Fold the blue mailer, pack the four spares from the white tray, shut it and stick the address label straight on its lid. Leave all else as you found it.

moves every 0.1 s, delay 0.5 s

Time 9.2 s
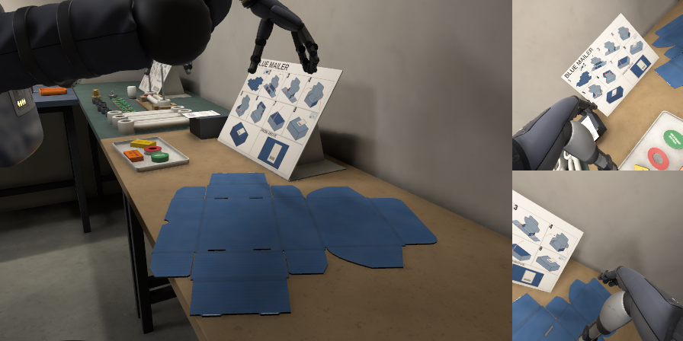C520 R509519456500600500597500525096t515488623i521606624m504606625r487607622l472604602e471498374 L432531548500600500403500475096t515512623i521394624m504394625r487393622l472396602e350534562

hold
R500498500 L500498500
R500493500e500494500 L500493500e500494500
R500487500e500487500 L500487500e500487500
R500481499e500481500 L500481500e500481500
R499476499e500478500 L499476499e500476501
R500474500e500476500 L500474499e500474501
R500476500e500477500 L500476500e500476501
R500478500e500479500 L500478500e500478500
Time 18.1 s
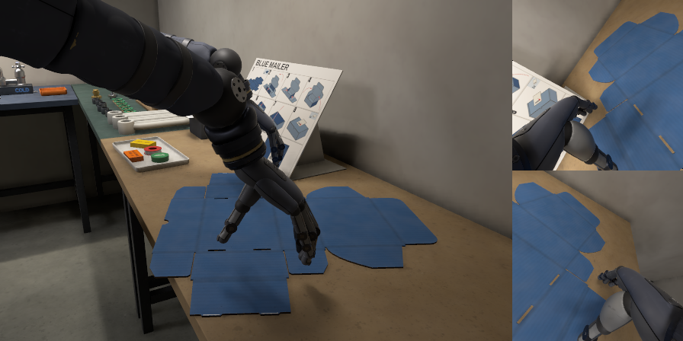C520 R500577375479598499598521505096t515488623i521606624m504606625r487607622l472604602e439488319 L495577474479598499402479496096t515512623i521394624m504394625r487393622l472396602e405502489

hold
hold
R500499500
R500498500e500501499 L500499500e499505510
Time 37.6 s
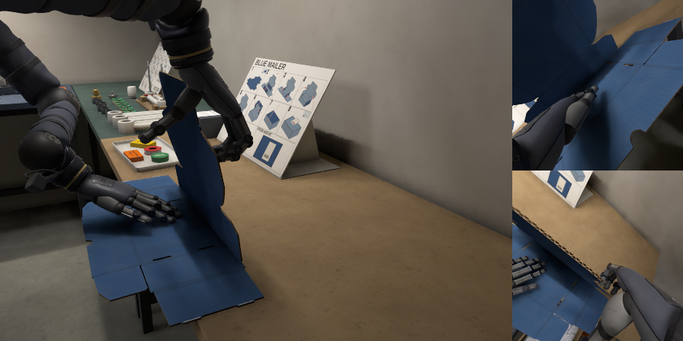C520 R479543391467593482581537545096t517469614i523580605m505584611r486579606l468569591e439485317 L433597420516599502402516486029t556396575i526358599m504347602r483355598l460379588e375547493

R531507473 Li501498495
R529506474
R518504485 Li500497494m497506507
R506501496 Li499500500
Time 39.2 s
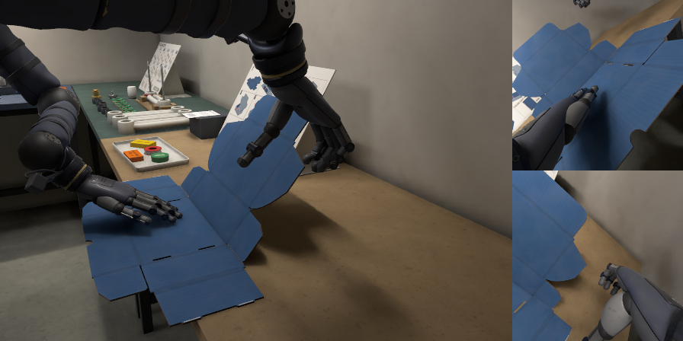C520 R509547382486599493584516552096t517469614i523580605m505584611r486579606l468569591e439487317 L433597420516599502402516486030t556396575i527356597m504347602r483355598l461380589e375547493

R498497493510496486500
R498497493510496486500
R498498493510497487500
R498498494509497488500
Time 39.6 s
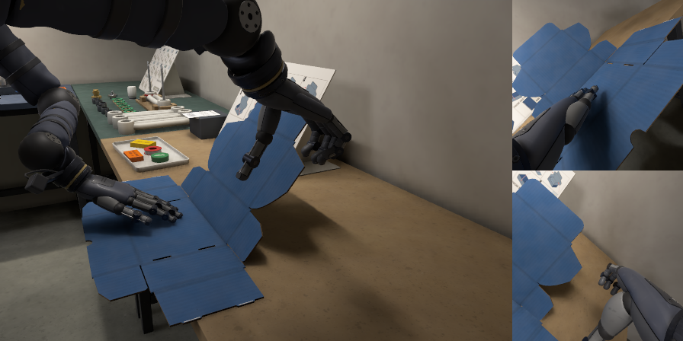C520 R509545380506600507582491556096t517469614i523580605m505584611r486579606l468569591e429484308 L433597420516599502402516486030t556396575i527356597m504347602r483355598l460379588e375547493

R499498494508497489500
R499498495507497489500
R499499494508497488500
R498499495508497489500
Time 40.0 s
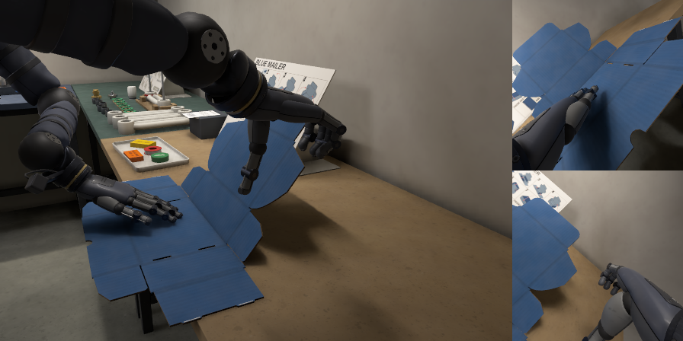C520 R509544377526594522575466557096t517469614i523580605m505584611r486579606l468569591e422481303 L433597420516599502402516486030t556396575i527356597m504347602r483355598l460379588e375547493

R499499497505498494500
hold
Lm499507508
hold
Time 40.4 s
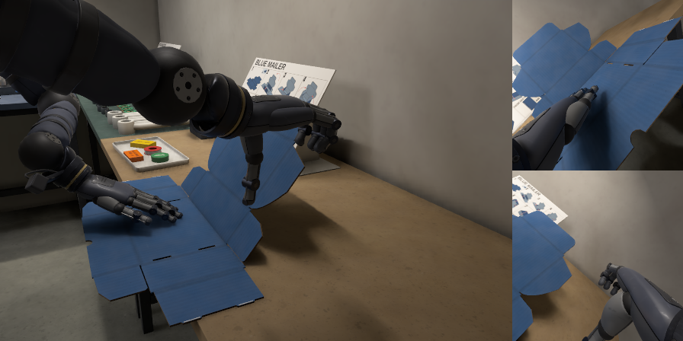C520 R509542375540585534565447555096t517469614i523580605m505584611r486579606l468569591e418479302 L433597421516599502402516486030t556396575i527356597m504347602r483355598l460379588e375547493

hold
R500500501501500501500 Lm498507507
R501499502503501502500 Lm498507508
R501498503505502504500
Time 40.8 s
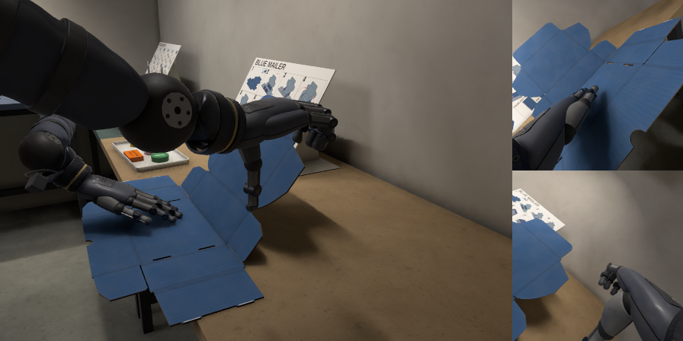C520 R509542374544581539561442554096t517469614i523580605m505584611r486579606l468569591e418479301 L433597421516599502402516486030t556396575i527356597m504346602r483355598l460379588e375547493

R501497505507504505500 Lm498506506
R502497507510505507500 Lm498507507
R503496508513506509500 Lm498507507
R503494508516507511500 Lm498506506
R503493509518507512500 Lm498505505
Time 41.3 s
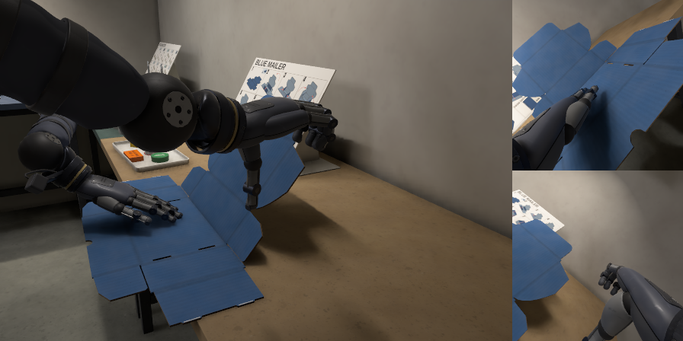C520 R509542375543581541563441551096t517469614i523580605m505584611r486579606l468569591e418479302 L433597420516599502402516486030t556396575i527356597m504346602r483355598l460379588e375547493

R504492509520508513500
R505492509522510515500 Lm499505504
R506492509524511517500 Lm499505504
R507492508526512519500 Lm499504503
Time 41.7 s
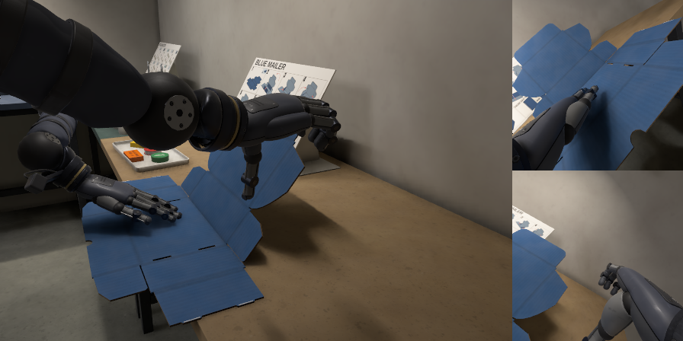C520 R509540378537578550573442536096t517469614i523580605m505584611r486579606l468569591e419479302 L434597420517599502402517486029t556396575i527356597m504348604r483355598l460379588e375547493

R508492507529513520500 Lm499503502
R508492505531514521500 Lm498502501
R509494502532514522500 Lm498501499
R510496500533515523500 Lm498500498
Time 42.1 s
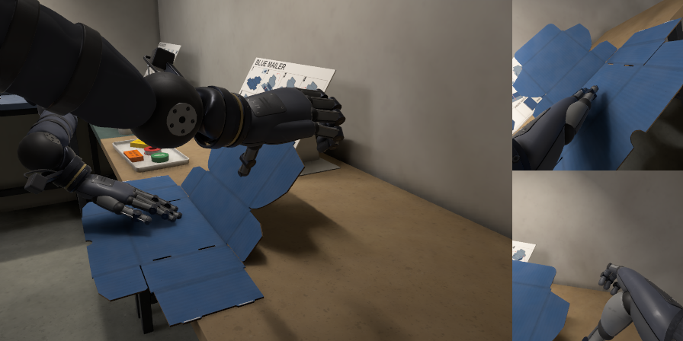C520 R510536382529567569587452509096t517469614i523580605m505584611r486579606l468569591e421481303 L434597420517599502402517486029t556396575i527356597m504348604r483355598l460379588e375547493

R511498498535517524500e504505503 Lm498500497
R511500495536518525500e504505503 Lm499499497
R510504492537519526500e503504502 Lm499499496
R509507489538520527500e498513500 Lm499500498e500499500
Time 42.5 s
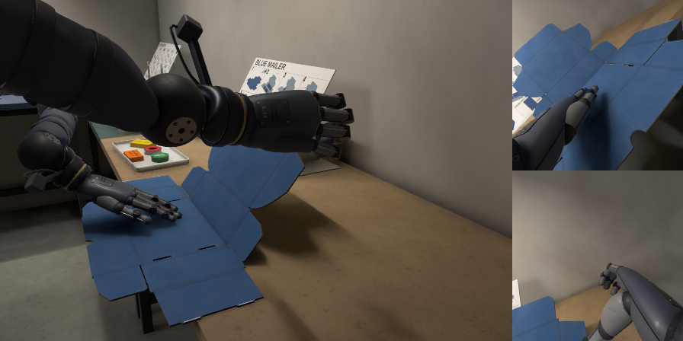C520 R513531385528540587596485477096t517469614i523580605m505584611r486579606l468569591e423482304 L433597420517599502402517486030t556396575i527356597m504347603r483355598l460379588e375547493

R507512487539520528500e497516500 Lm499501499
R507519481547525534500e493519498 Lm500502503
R506525474556532540500e493518498 Li500501501m501502505l500501500
R502531471559535542500e491517497 Lm501501504r499501501
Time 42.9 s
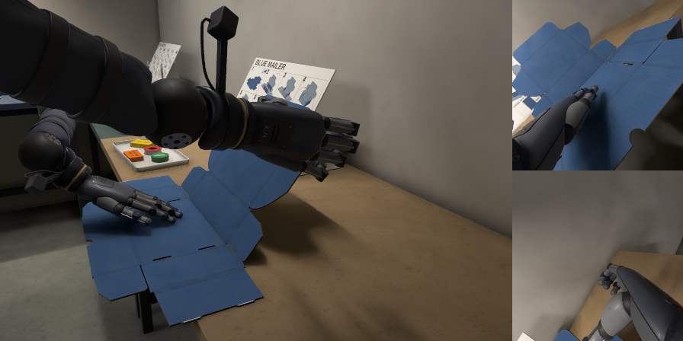C520 R518529384542505591583537459096t517469614i523580605m505584611r486579606l468569591e424484305 L433597421515599502402516486031t556396575i527356596m504345598r483355597l460379588e375548493

R496534474554534539500e491515497
R492530481542529532500e493510498 Ll499496495
R489528486537526528500e494507498 Lm501503504r499501501
R485530487536526528500e494506498 Li499501501
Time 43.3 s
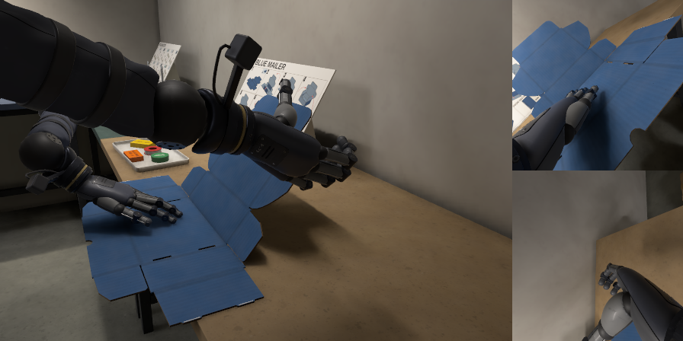C520 R522532380562486577558575467096t517469614i523580605m505584611r486579606l468569591e424489305 L433597421515599502402515486031t556396575i527356596m503345598r483355597l460379588e375547493

R481530489536526528500e492506497 Lm501504505
R479527492534526528500e491507497 Lm501505506r499501501
R477525495533526527500e491506497
R475521498531526526500e491505497 Li500501501m501505506
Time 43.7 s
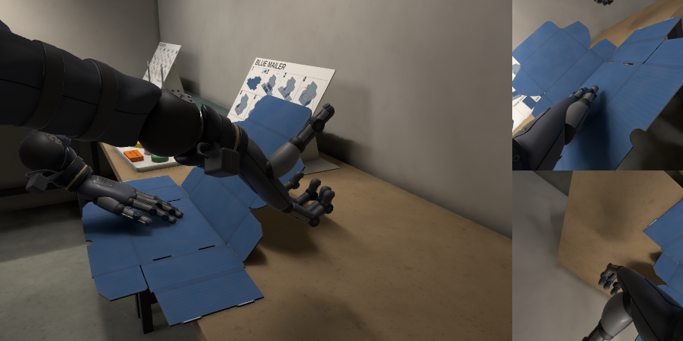C520 R521545368596491527503598521096t517469614i523580605m505584611r486579606l468569591e420494304 L433597421515599502402515486031t556396575i527356596m504344599r483355597l461381590e375547493

R474518500529525526500e491504497 Lm501505506
R474515502528524525500e491503497
R475511504527524524500e491503497 Li500501501
R477507505525522523500e491502497 Ll500498497
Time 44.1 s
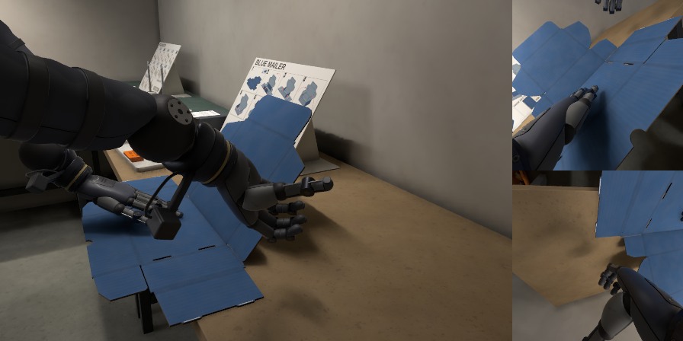C520 R513559363596528492485570569096t517469614i523580605m505584611r486579606l468569591e417496303 L433597421515599502402515486031t556396575i526357597m504345600r482355597l460379588e375547493

R479504505523520522500e492500497 Lm501506507r501500500
R481501505521519520500e492499497
R483498506519518519500e493499497 Li500501501
R486496505517516517500e494500498 Lm501506506
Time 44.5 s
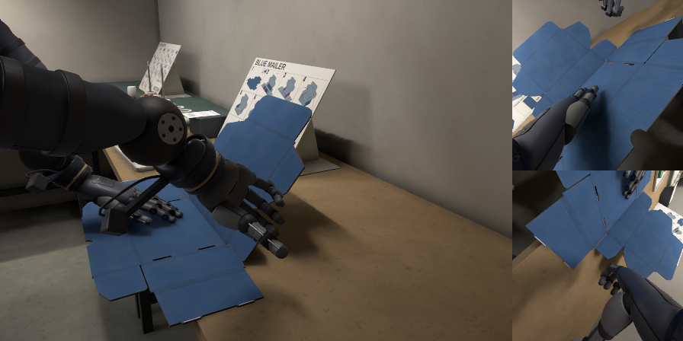C520 R501568362572567481497530595096t517469614i523580605m505584611r486579606l468569591e412498301 L433597421516599502402516486030t556396575i527357597m504345600r482355598l460379588e375547493

R490494504515514515500e494500498
R493493503513512513500e495498498
R495493502511511511500e497496498 Li500500501m501506506
R496493502510509509500e497496498 Lm501506507
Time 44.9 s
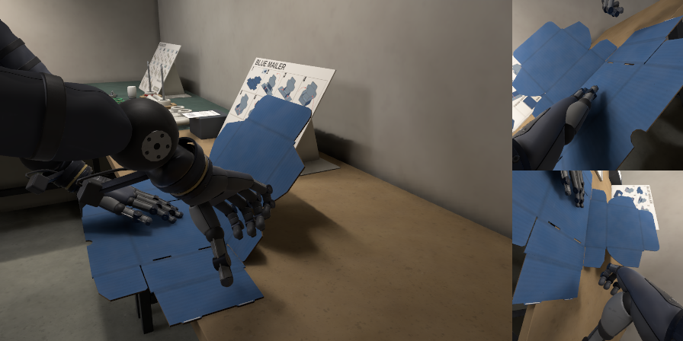C520 R490570365542590490523500597096t517469614i523580605m505584611r486579606l468569591e409498300 L433597421516599502402516486030t556396575i527358598m504345601r482355598l461379588e375547493

R497494502508507507500 Li500499500
R499495501506506506500 Li500499499m501507507
R499497500504504504500
R500498500502502502500e501498500 Li500499498m500507507
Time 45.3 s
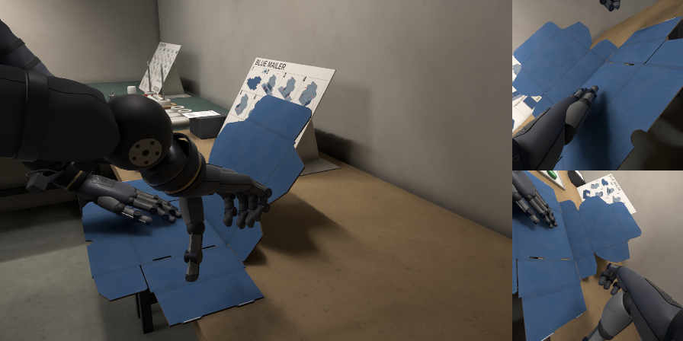C520 R485567367520598505543487589096t517469614i523580605m505584611r486579606l468569591e406497299 L433597421516599502402516486030t556396575i527358598m505346601r483355598l461379588e375547493

Li500501500m500507508
Li500499499m500508508
hold
hold
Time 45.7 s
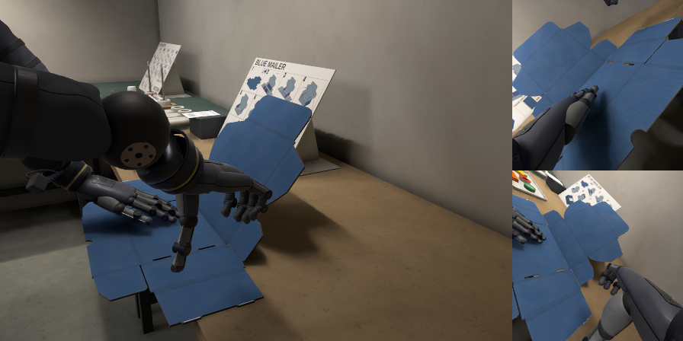C520 R484565368511598514554482582096t517469614i523580605m505584611r486579606l468569591e405497298 L433597421516599502402516486030t556396575i527356597m505346601r483355598l461379588e375547493

R480501498502499499500e471524499 L500484501500506503500i500498497m500508509
R460502495503497499500e442545501 L503467503500513503500m500507508
R450502493504496498500e432549508 L508469504501517503500m501502503
R450502494504496498500e435540514 L512482504501518503500i500498498m500495495
